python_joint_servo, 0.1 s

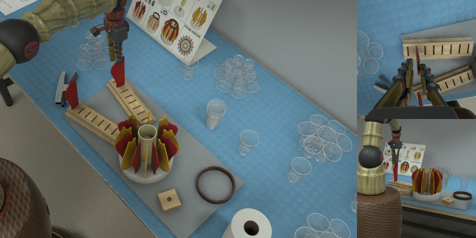R joints -34 19 58 34 0 69 25, 617 394 1039, -1 -1 -100, 15 -99 1, 13. Torso joints 276. Base. Camera 293 -598 2096, 32 49 -81, 90 -44 9
arm.servo_j([-0.590, 0.334, 1.013, 0.585, -0.002, 1.212, 0.435])
arm.gripper.move(0.013)
torso.move(0.276)
base.move(0.000, 0.000, 0.000)

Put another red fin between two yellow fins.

arm.gripper.move(0.000)
